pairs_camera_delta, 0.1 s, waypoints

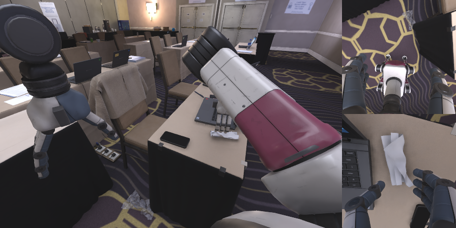R 255 58 717, -1 85 52, -21 51 -83, 59, tips 0 -39 145, 23 37 147, 0 38 147, -23 38 147. L -213 80 330, 0 83 55, 80 -33 50, 126, tips 0 76 145, 23 -74 147, 0 -74 147, -23 -74 147. Camera 520, 0 -83 -55

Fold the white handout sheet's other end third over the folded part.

R: position x=-14 y=+11 z=+8 rotation rx=+0.8 ry=-1.6 rz=-1.1 grip=+5 thumb thumb_x=+0 thumb_y=-3 thumb_z=+0 index index_x=+0 index_y=+2 index_z=+0 middle middle_x=+0 middle_y=+2 middle_z=+0 ring ring_x=+0 ring_y=+2 ring_z=+0 | L: position x=+0 y=+0 z=+0
